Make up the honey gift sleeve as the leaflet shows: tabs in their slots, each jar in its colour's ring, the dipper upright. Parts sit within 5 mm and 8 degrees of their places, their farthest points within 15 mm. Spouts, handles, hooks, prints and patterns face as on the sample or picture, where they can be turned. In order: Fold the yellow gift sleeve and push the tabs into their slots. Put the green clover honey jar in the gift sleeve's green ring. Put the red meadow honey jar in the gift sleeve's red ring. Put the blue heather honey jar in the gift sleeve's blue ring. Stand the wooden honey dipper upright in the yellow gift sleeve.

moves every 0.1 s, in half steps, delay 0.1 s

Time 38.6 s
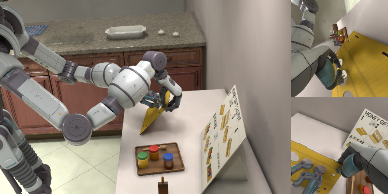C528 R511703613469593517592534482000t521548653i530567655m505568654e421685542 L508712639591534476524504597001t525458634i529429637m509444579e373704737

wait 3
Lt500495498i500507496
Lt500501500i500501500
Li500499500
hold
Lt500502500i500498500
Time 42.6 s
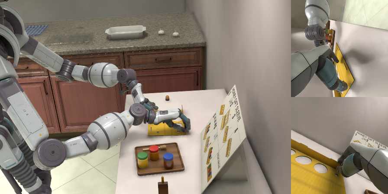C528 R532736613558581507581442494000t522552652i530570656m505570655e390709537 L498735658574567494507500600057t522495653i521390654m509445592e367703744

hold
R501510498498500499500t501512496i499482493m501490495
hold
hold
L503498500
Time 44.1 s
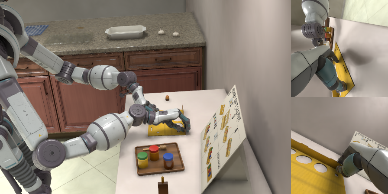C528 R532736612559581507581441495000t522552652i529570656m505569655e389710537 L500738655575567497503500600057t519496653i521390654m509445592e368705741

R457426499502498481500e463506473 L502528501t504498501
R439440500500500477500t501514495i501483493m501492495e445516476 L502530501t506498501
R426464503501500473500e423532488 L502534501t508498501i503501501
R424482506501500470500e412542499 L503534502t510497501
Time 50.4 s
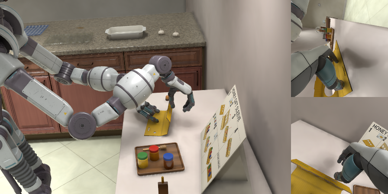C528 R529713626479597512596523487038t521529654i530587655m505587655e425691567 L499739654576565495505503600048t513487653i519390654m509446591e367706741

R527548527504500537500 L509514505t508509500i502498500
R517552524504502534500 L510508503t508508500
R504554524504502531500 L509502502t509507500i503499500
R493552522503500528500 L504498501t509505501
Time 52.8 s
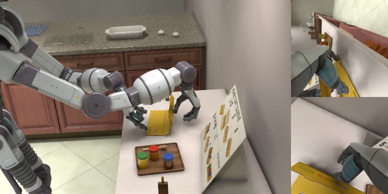C528 R531727633446583517582556488038t521529654i530587655m505587655e434681583 L484732636572568514500480598071t521504653i521380654m509446592e369710730

hold
hold
hold
R496500499 L497504500
L497506500
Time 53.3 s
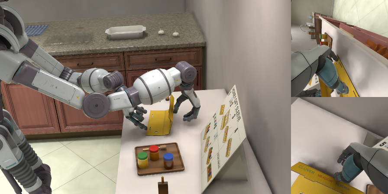C528 R531727633446583517582556488038t521529654i530587655m505587655e434681583 L484733636572568513500481598071t521504653i521380654m509446592e369710730

R496500499
hold
hold
hold
R501506506498496493500 L502506497506498499500
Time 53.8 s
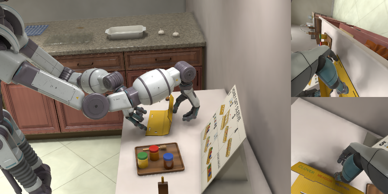C528 R530727633446583517582556488038t521529654i530587655m505587655e434681582 L484733636572568513500481598071t521504653i521380654m509446592e369710730

R503508510498492486500 L502510494511494499500
R501512508498494480500 L502512491515494497500
R500508503498498480500e480526474 L499512492517498498500
R497508500498500483500 L499512494514500498500
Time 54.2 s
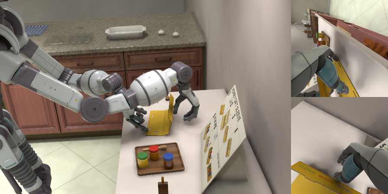C528 R531729635456589513588546490038t521529654i530587655m505587655e430686580 L484734635573565521497473596070t521504653i519381654m509446592e370711726

R496506502500500484500 L501514498513500500500i503498500
R486502502501500493500 L502514501i504497500
R475494503500500500500
R468486502501500506500 Li505496500
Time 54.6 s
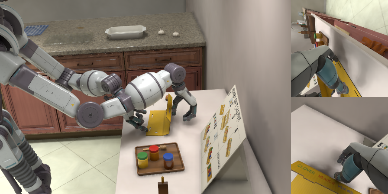C528 R528728635461591513591540490038t522529654i530587655m505587655e427690576 L484734635574564522497470595069t521504653i518382655m509446592e371710726

R461488505501500506500 Li506495500
R455492505501500506500
R452500506501500506500t499498500 Li507495500
R453508504501500508500 Li508494500
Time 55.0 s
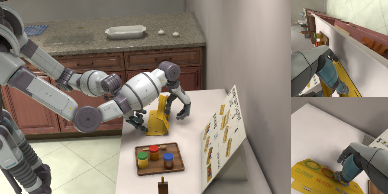C528 R519727636459590513590543490034t522532653i530587655m505587655e423694573 L484734635574564522497470595070t521504653i519382655m509446592e371710726

R459512503501498508500t498495500
R466516504t498493501 Li508494500
R475516503501500506500
R482518501501500508500t499493501 Li508493499
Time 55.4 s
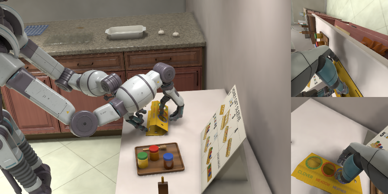C528 R512729637455588514588546491036t521531653i530587655m505587655e420697572 L484734635574564522497470596070t521504653i520382655m509446592e371710726

R489520501501500508500t499494501
R494518501t499495500 Li508493499
hold
Rt500497500
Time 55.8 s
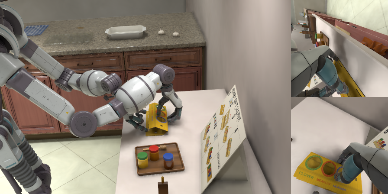C528 R510730637452587514587549491040t521527653i530587655m506587654e419698573 L484733635574564521497471596071t521504653i521380654m509446592e371710726

L504518501509498502500
Rt501503500i500497500 Li508494500
Rt501509499i500494499m500498500
R498506499t501508499i500496499m500499500 Li508494499
R497506498500500500500t501502500i500503500m500501500
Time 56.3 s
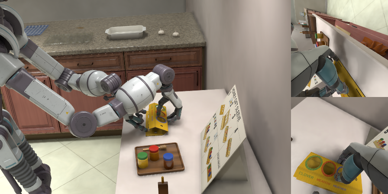C528 R510730637452587514587549491036t521530653i530583654m506588654e419698573 L484733635574564522497471596071t521504653i521380655m509446592e370711726

R497508498500500503500t500496500i500507500m500502500
R497512498499502507500t500490501i500511501m500505500
R497512498501502511500t499492501i500505501m499501501
R496512499500500510500t500489501i500505500m499504501
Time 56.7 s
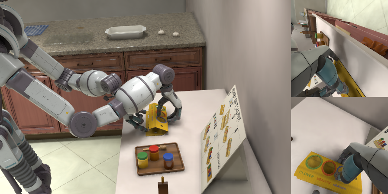C528 R509731637450586514585551491044t522528653i530591655m506592654e420698573 L484733635574564522497471596071t521504653i522380654m509446592e371711726

R497506500499500507500t500488501i500504500m499505501
Rt499487501m500505500
Rt499488500m500502499
R501504498t499490500
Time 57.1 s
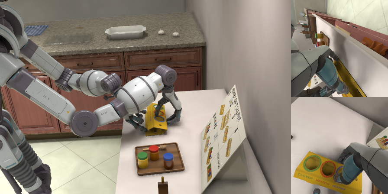C528 R508731637446583514583555491056t522521654i530596655m505597655e420697574 L484733634574564521497471596071t521504653i522380654m509446592e371711726

hold
hold
Rt500497500 Li506495500
Rt500500499
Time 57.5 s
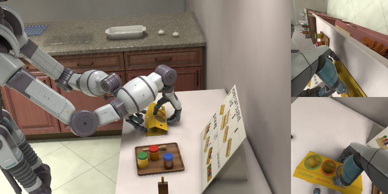C528 R508731637446583514583555491062t521514653i530596655m505597654e420697574 L484733635574564521497471596071t521504653i522379654m509446592e371710726

R502504501500498500500t500501500 L503524505503498502500
R503504502502494501500t500502500 L503530510492496501500i505495500
R503504505502490501500t500503501 L500536513480496499500
R502504507500488500500t500503501 L502540514476498499500
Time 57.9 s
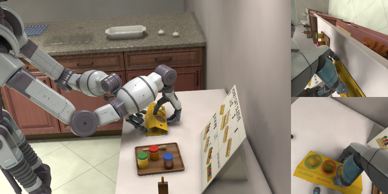C528 R508731637446583513583556493061t521515653i530596655m505597654e421697574 L484734635574565518496478597072t521504653i522378655m509446592e366712728

R502504507500488500500t500504500 L503538512477502500500i506498499
R503502505502488501500t501504500 L505534509483504502500i506499499
R502502504502490501500t501504500 L505532507489504501500i506501500
R500502503500494500500t501504500 L503528505493502502500i506503501
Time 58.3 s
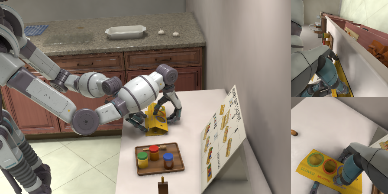C528 R508731638444582509583556501058t521518653i530596655m505597654e422695575 L484738637575566504498497600073t521504653i521375653m509446592e361713733

R494502501 Li506504501
R493500499 L503522502t504500500i506505501
R490498500499500502500 Li506506502
R487496500500500503500m501498501 Lt506499501i505507503
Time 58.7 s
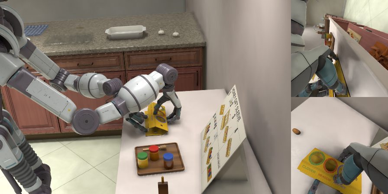C528 R507730638444583508583556502057t521521653i530598655m505598654e422696575 L484739637575566501498501600074t517505653i521375652m509446592e360713734

R483496499i500497500m501497501 Lt507499501i505508503
R480498499500500503500t501500499m501496500 Lt508498501i505508503
R477498500499500504500i500495499m500495499 Lt509498501i505509503
R480500499t500499499m500496499 Lt510498501i506510503
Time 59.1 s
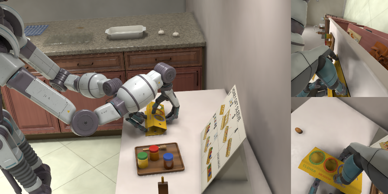C528 R504729638443582507582557502056t522521653i530598655m506598655e420697574 L484739637575566501498500600074t517505653i521376654m509446592e360713734

R482502501499500504500t500499500i500496499
R484506500m500496500 Lt511497501i505511502
R489504501500500503500t500499501 Lt511497501
Lt512496501i505512502
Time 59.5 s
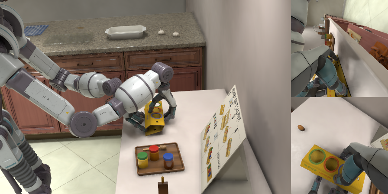C528 R500728638442581507581558502055t522520652i530596654m506596655e419698573 L484738636575566501499500600075t518506653i521377654m509446592e361713734

Ri500497501 Lt513495501i505512503
Lt513494501i505513503
Rm499498499 Lt514494501
Ri501498500 Lt514493502i505514503
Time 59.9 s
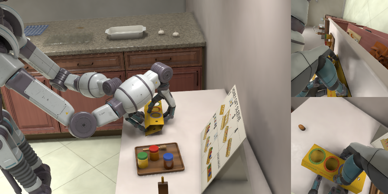C528 R500728638442581508581559502056t522519653i530596655m506596655e419698573 L484738636575566501499500600075t519507652i521377654m509446592e361713734

R508508503497498498500 Lt514493502
R518512506495496496500t500502500i500496499 Lt514493502i505515503
R528512507494496495500t500507500i499495499 Lt514493502
R533512506497498495500m501498500 Lt514493502i505515503
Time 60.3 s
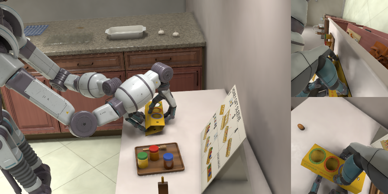C528 R502729638443582504582557502054t521520653i530594655m505595654e421697574 L484738636576566502499499600073t521505653i521378654m509446592e361713734

R533510503499500492500t501507499i500495499
R532510502500500490500t500507499i500494499m500497500 Lt513493501
R527506498502500488500t500507499i500493500m500497500
R521504499502500488500t500510499m500496500
